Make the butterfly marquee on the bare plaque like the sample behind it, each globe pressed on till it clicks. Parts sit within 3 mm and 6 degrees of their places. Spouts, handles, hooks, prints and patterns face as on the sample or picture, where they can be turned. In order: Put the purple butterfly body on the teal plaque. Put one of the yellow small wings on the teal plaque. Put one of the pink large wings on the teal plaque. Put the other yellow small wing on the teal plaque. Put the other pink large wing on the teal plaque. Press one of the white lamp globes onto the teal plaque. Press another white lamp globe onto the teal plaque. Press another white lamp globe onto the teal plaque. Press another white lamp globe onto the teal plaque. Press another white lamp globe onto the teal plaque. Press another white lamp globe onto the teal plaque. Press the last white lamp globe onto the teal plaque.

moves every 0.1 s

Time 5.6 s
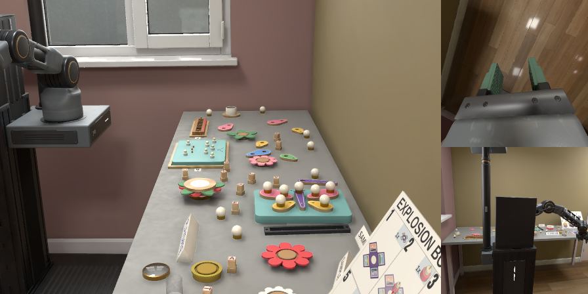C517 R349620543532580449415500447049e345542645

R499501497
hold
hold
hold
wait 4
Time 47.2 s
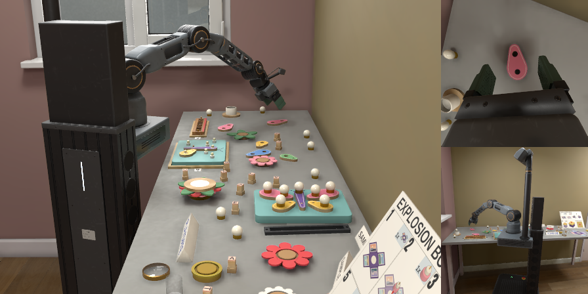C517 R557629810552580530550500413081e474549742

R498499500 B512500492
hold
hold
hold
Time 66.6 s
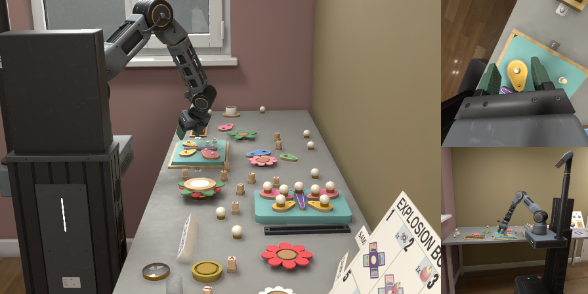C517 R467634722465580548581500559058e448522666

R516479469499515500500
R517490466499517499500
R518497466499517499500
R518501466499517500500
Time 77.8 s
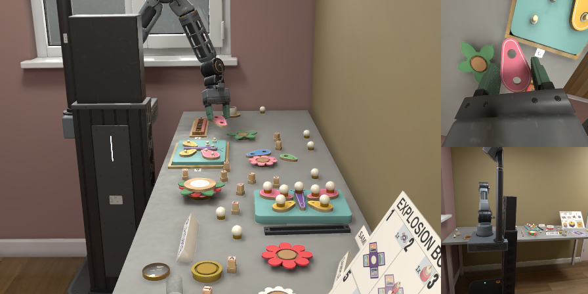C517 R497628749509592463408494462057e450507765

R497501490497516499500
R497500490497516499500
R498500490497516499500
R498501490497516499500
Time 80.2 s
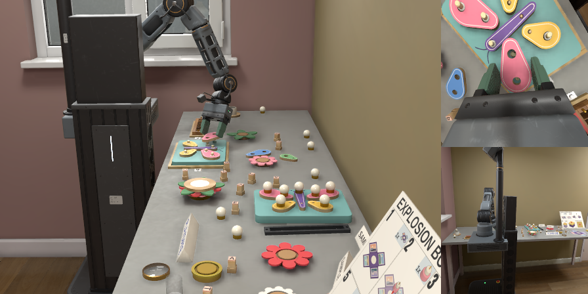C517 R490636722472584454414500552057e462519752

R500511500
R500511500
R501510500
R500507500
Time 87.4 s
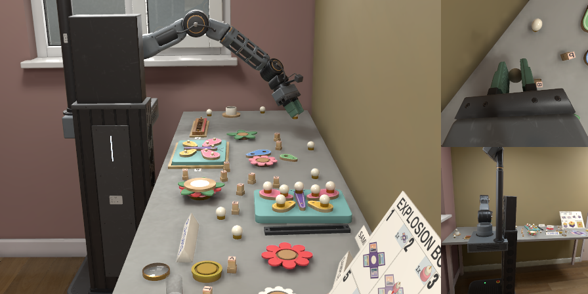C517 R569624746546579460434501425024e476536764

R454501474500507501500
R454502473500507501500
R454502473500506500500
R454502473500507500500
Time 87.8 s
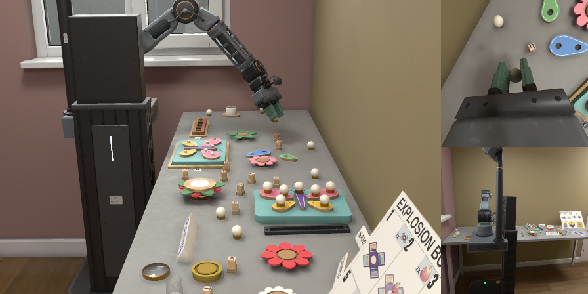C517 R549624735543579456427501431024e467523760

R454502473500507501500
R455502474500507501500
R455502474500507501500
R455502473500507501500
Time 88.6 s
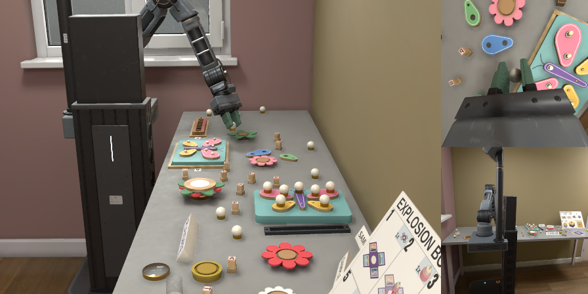C517 R509624711533579449415501447024e452510749

R457506475499505500500
R462509478500505500500
R477514486
R492517495
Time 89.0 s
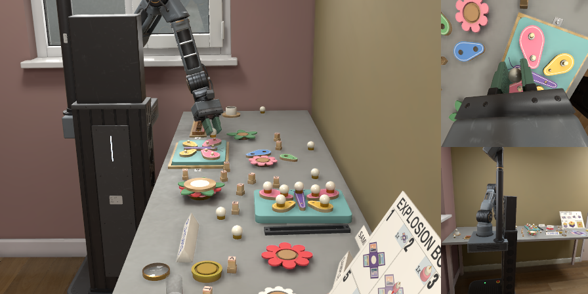C517 R493628702529579447412501452024e449510743

R499512500
hold
hold
hold
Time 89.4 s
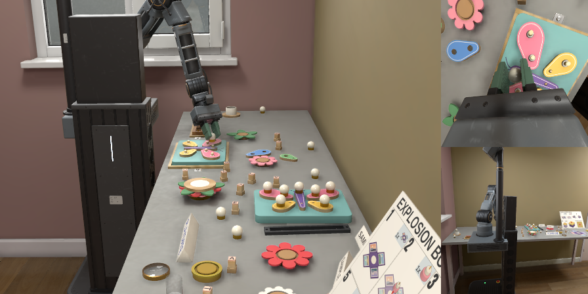C517 R493631702529579446412500453024e451512742

R501502499
R502504499500501500500
R502505499
R501505500
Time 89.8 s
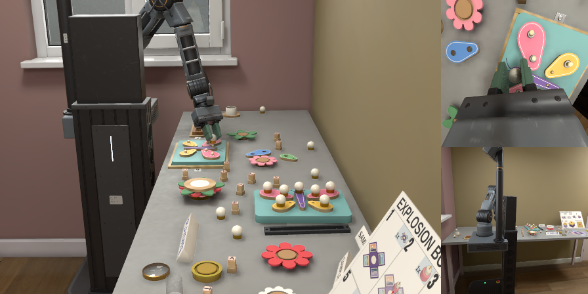C517 R494633702529579446412500453024e452513741

R500505500
R500506500
R500507500
R500507500
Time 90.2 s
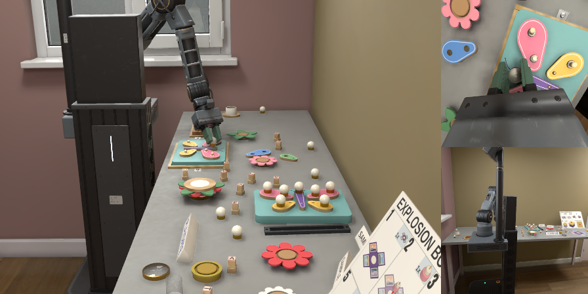C517 R494636702529579446412500453024e454515740

R501507500
R501508499
R501508498
R501510497500500501500
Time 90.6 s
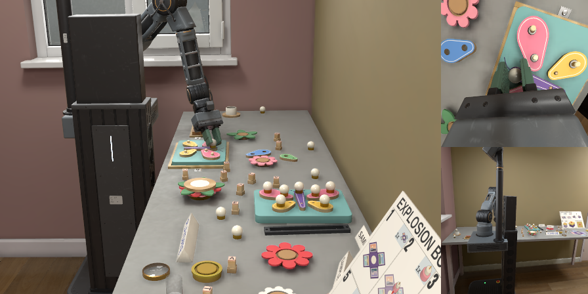C517 R494637702529579446412500453024e456516740

R501511497
R501512497
hold
R501513497
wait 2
R501505498
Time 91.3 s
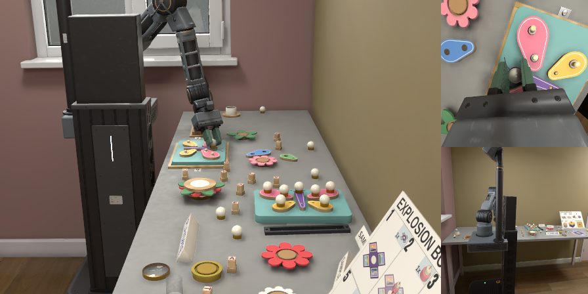C517 R494637702529579446412500453024e456516740

R500498499
R500497499
hold
R500497500
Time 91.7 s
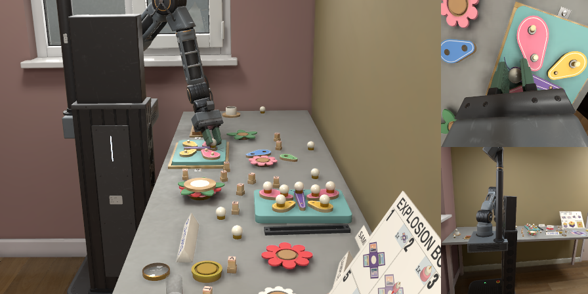C517 R494637702529579446412500453024e455516740

hold
R500498500
hold
R500499500500500500513
R500500500
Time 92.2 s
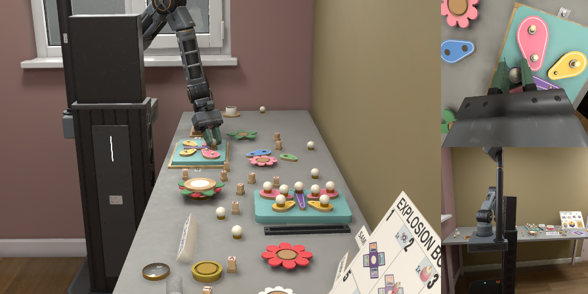C517 R494637702529579447412500453024e455516740

R500501500
hold
R500501501
hold
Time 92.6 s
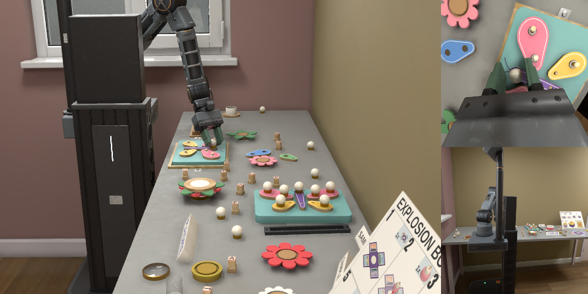C517 R494637702529579446412500453037e455516740

hold
R499501500
hold
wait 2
R501488500
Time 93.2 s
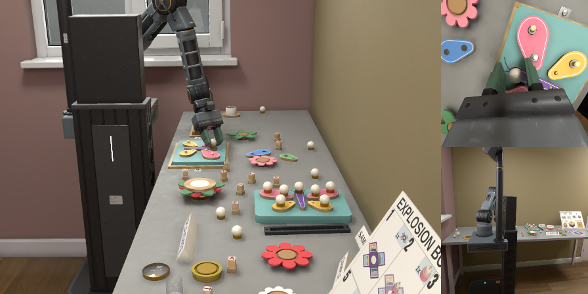C517 R494637702529579446412500453037e455516740

R504477501500500500513
R518474503500498500500
R534477505499495500500
R545485507499493500500
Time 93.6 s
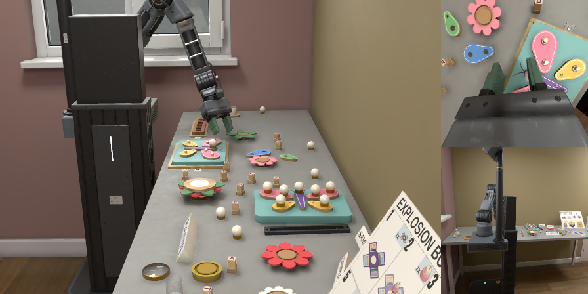C517 R504626703531579447414500449048e451511744

R550494508500493500500
R552499508500492500500
R552500508500491500500
R551501508500491499500
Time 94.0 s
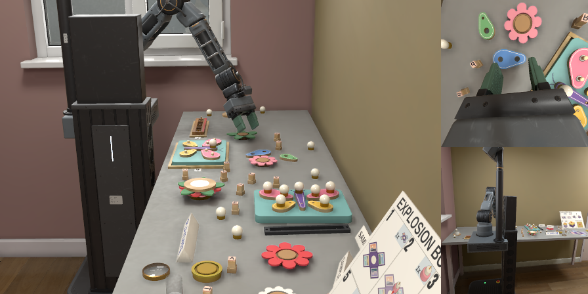C517 R527625707537579451421499439050e458516746

R551501508500491499500
R551501508500491500500
R551501508499492499500
R552501507499492499500
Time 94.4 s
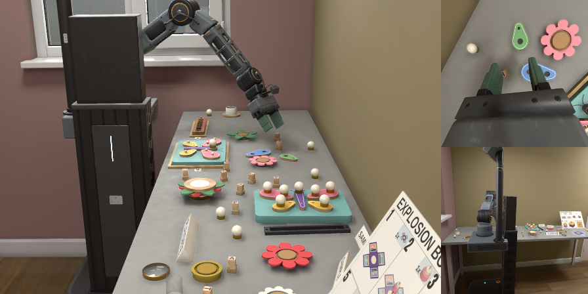C517 R550626710543579456429499430050e467526747

R552502507500492500500
R551505507500492500500
R550508507500493499500
R547511507499495499500
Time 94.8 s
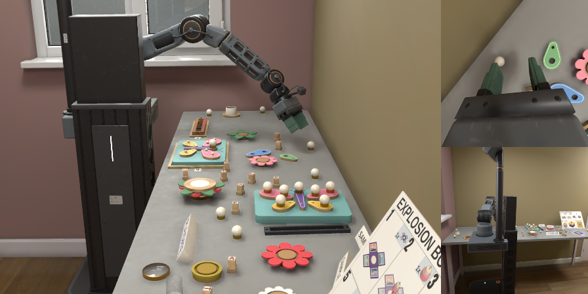C517 R569629713547579461437500423050e476541747

R543512505
R533511503
R521509502
R510505501
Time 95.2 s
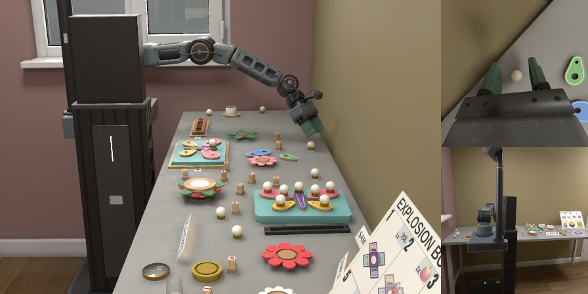C517 R584634716548579462438499421050e483561749

hold
hold
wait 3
R499500499
R499500499500499500500
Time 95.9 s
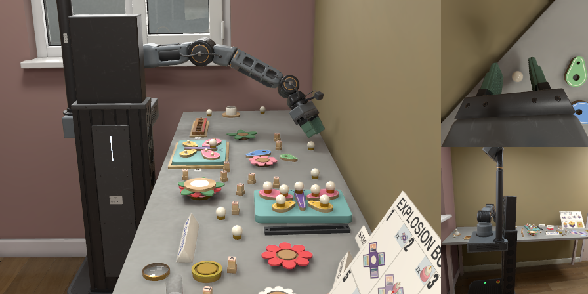C517 R585634716548579461438499421050e483562749

hold
hold
hold
R498507503
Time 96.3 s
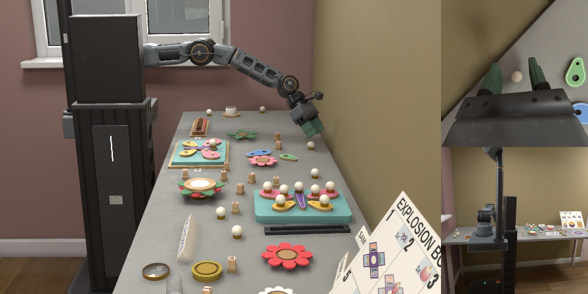C517 R584634715549579462439499421050e483562748

R496515506501500500500
R496520506501501500500
R497521503
R499519501
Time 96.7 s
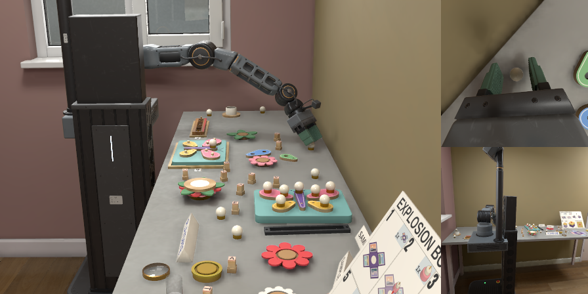C517 R583643717548579462438500421050e483565749

R500513500
R500507500
hold
hold
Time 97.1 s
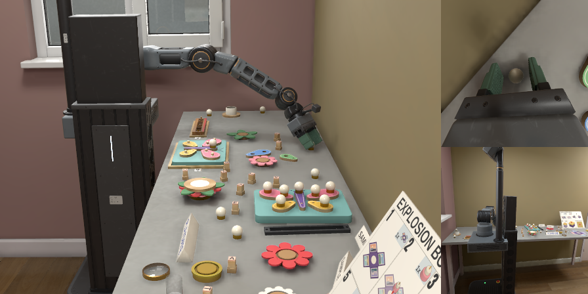C517 R583645717548579462438500421050e483568749

R499500500500500500466
hold
hold
hold
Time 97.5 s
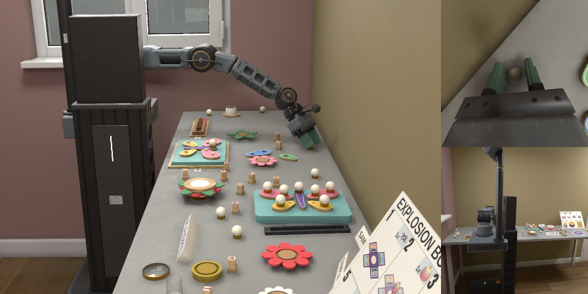C517 R583645717548579462438500421033e483568749

hold
hold
hold
hold
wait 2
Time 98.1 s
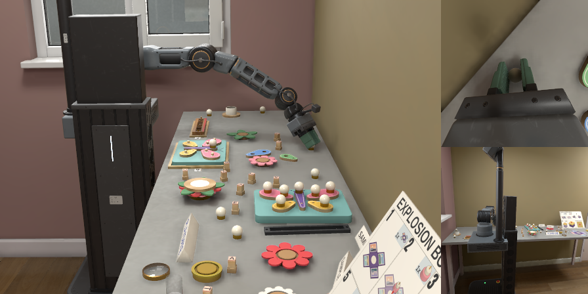C517 R583645717548579462438500421024e483568749

R500488500
R499474500
R493462500
R484458499500502500500
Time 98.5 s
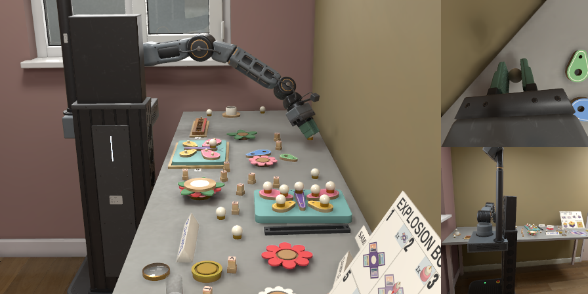C517 R581633717548579462438500422024e482558749

R471463498501504500500
R459474498501505501500
R451487497500506501500
R448497497500507501500
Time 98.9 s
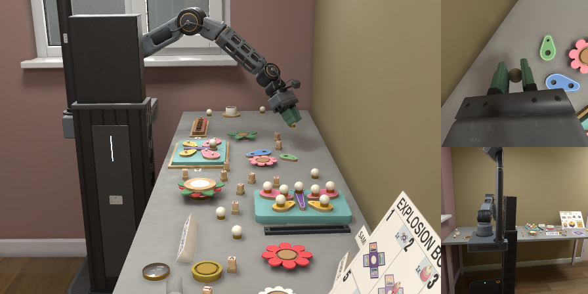C517 R563623716545579458432500427024e474535750

R447502498500507500500
R446502498500507500500
R446502497500507501500
R447503497500508501500
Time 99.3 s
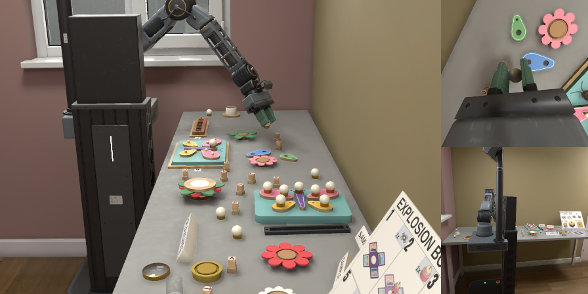C517 R539623715541579454425500434024e464521750

R447503497501508501500
R446502497500508501500
R446502497500507501500
R447503497500507500500
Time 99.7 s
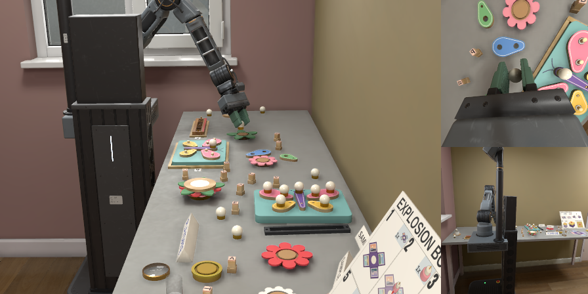C517 R516624714535579450418500443024e455513750

R447503497500507500500
R447503497500507501500
R449506497500506501500
R455510497500505500500
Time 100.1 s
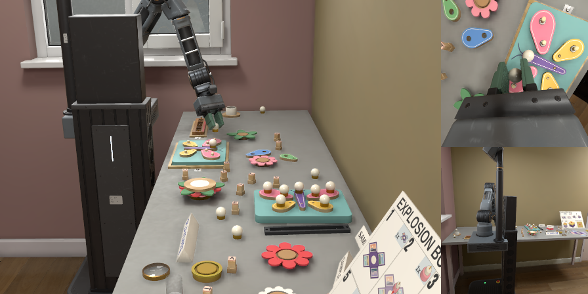C517 R493626713531579447413500451024e448507750

R472514498500504500500
R490517500
R499512500
hold
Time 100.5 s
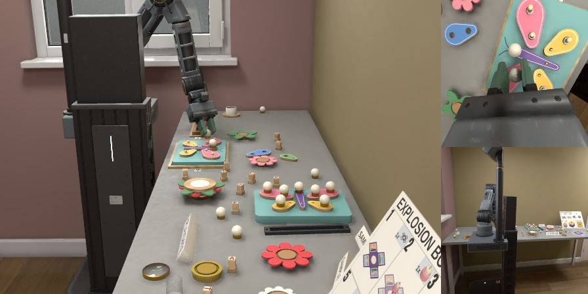C517 R489631713529579446412500453024e450510748

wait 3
R500500500
hold
hold
R500500501
hold
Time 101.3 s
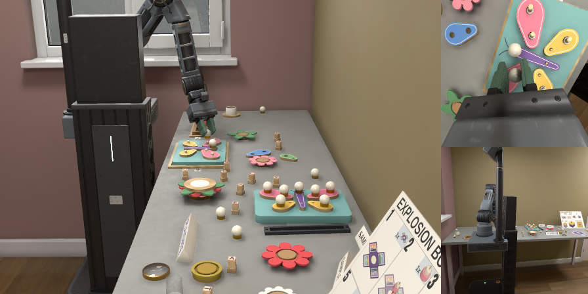C517 R489631713529579446412500453024e451510748

hold
hold
R500502499
R500504498
R501506499
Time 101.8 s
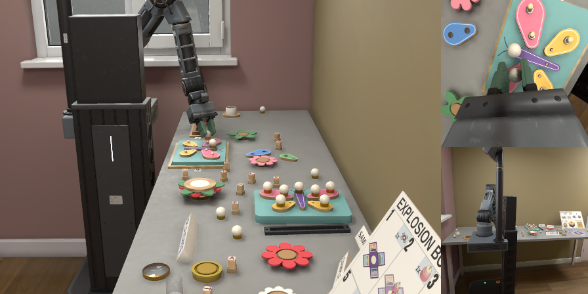C517 R489632712529579446412501453024e451510747

R500506500
R500506501500500501500
R500506500
R500506500
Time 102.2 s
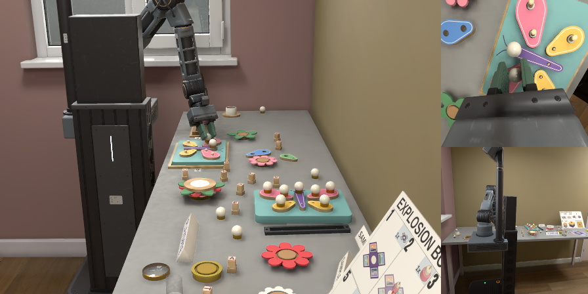C517 R489635713529579446412500453024e454512746

R500507500
R500508499
R501507499
R501509498
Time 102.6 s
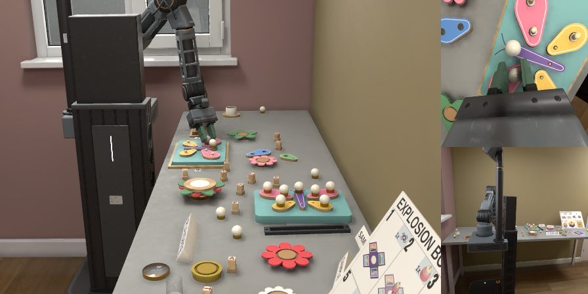C517 R489637713529579446412500453024e456514746

R501510497
R501511497
hold
R502512497
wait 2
R501505498
